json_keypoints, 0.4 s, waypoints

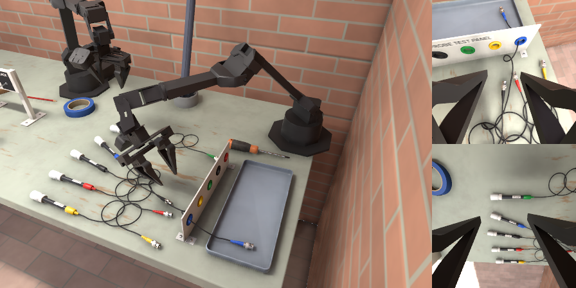R 291 -94 206, -5 -7 -100, -4 100 -7, 66. L 495 201 106, 16 57 -80, 97 -26 0, 47. Camera 935 519 628, -72 -30 -62, -38 92 0
{"right": {"points": [296.8, -85.5, 325.5, 292.7, -136.5, 208.7, 289.7, -50.7, 203.0]}, "left": {"points": [475.9, 132.4, 202.1, 526.7, 192.6, 105.7, 462.5, 209.9, 105.7]}}

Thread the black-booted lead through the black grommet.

{"right": {"points": [296.7, -85.2, 325.3, 292.7, -136.4, 208.6, 289.6, -50.6, 202.8]}, "left": {"points": [466.5, 106.1, 126.8, 504.4, 170.7, 31.0, 466.2, 180.7, 30.8]}}
